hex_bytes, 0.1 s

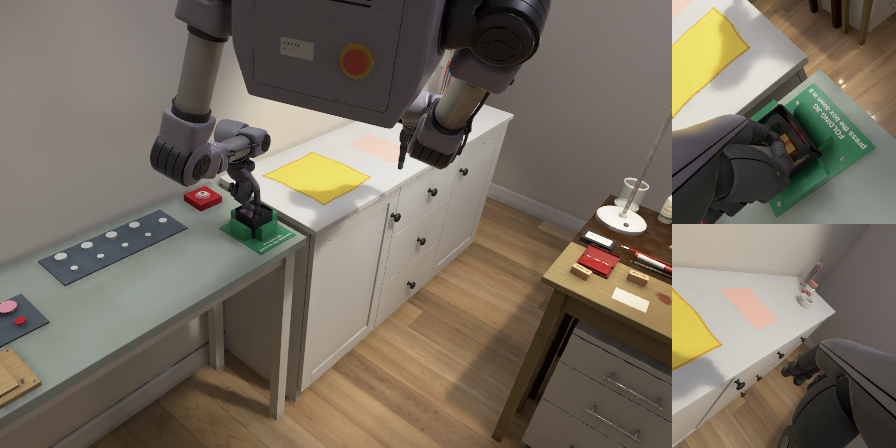R 270 677 1397, 0 100 0, 36 0 93, 96, tips 15 -12 123, 26 105 124, 5 106 125, -16 106 122, -40 102 103. L -188 798 1216, -30 89 -36, -57 -46 -68, 0, tips 32 -78 94, 26 -110 122, 5 -40 64, -11 -38 58, -27 -36 54. Base. Camera 872, 5 55 83, 100 -10 0

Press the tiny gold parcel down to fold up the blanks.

8008008008008008000008008008008008008008008008008008008008008008008028327AD800800800FFF800800800800800800800800800800800800800800800800800800
